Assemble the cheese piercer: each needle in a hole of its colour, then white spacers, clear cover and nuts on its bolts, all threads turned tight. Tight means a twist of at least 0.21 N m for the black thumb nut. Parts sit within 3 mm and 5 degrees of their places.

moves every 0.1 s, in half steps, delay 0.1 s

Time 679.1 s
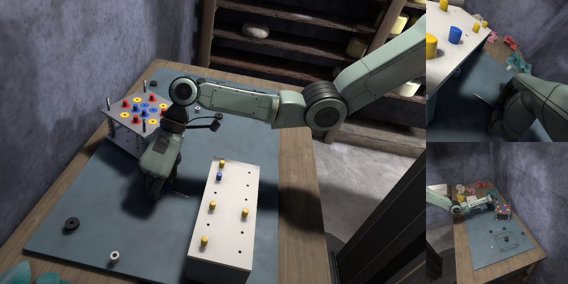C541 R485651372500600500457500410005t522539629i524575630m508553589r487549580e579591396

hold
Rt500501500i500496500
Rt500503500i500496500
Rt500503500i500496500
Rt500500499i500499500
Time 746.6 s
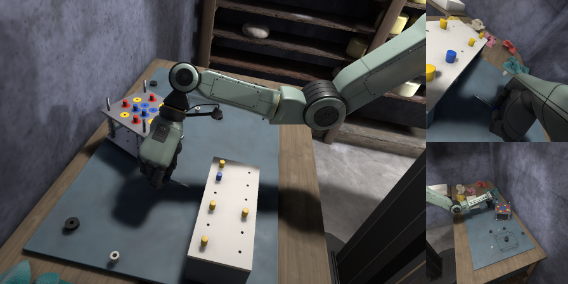C541 R485641372500600500458500409000t522541628i525567631m508553579r487550571e578590396

R500536500
R500532500
R500522500
R500520500
R500514500
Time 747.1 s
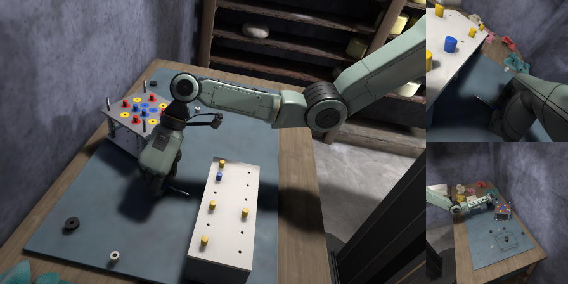C541 R485649371500600500455500411000t522541628i525567631m508553578r486551569e580591396

R500506500
hold
hold
Rt500502499i500498499
Rt499500500i500499500
Rt500499500i500501500
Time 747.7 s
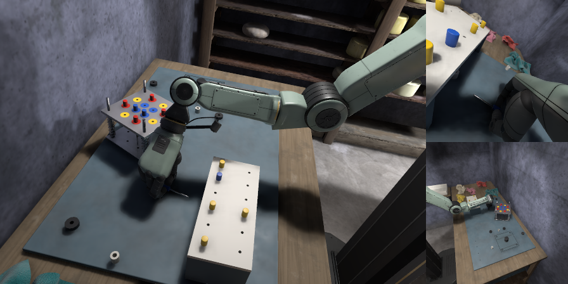C541 R485651371500600500455500411001t522541628i525567631m508553578r486551569e580591396

hold
Rt501499500i500501500
Ri500502500
Rt500495500i499505500m500500501r500500501
Rt500494500i499508500m500499506r500498505
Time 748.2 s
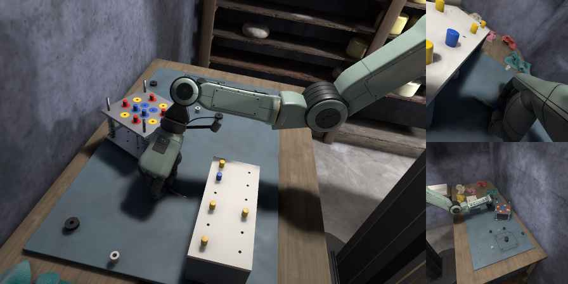C541 R485651371500600500455500411003t522539629i524569631m508553578r486551569e580591396

Rt500497500m500500507r500499506
Rm500500507r501499507
Rt500501500m500500506r501499506
hold
hold
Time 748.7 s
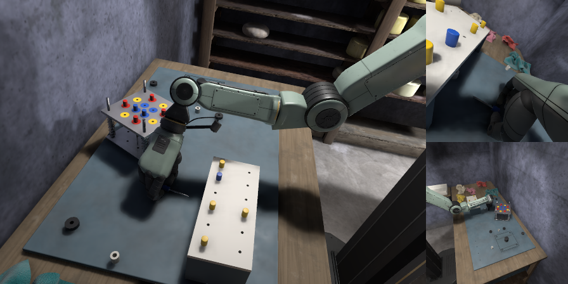C541 R485651371500600500455500411011t522535629i523577631m508553587r487549577e580591396

Rm500500501
Rr500500501
hold
R500492500
R500478500
R500464500
R500454500
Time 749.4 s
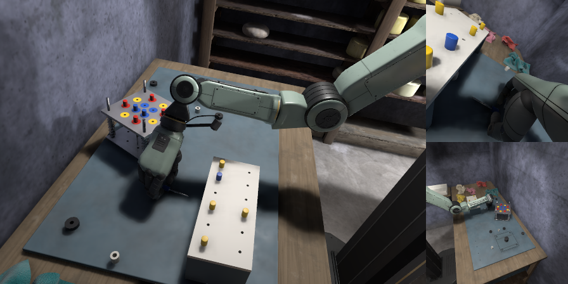C541 R485648371500600500455500411010t522535629i523577631m508552589r487548580e580591396

R500454500
R500460500
R500472500
hold
hold
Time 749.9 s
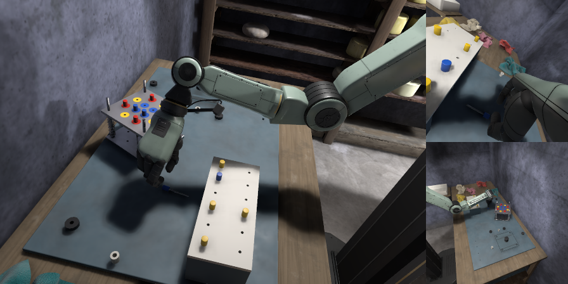C541 R485637371500600500455500411010t522535629i523577631m508552589r487548580e579591396

hold
hold
R500514503500498500500t500499500i500501499
R500530503500494500500
R500540503500492500500
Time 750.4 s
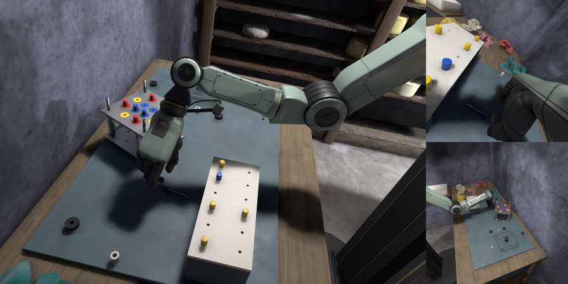C541 R485639372500600500456500410011t522535629i523578630m508552589r487548580e579591396

R497542502500492500500
R498538501
R498530501
R500524500
R500516500
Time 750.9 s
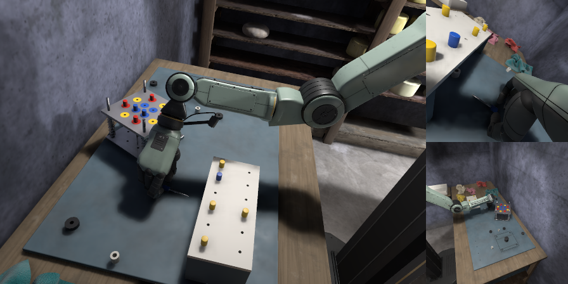C541 R484650372501600500460500408012t522534629i523578630m508552589r487548580e577589396

R502508499
hold
R500500500
hold
Rt500502500i500499500
Rt500505500i500495500
hold
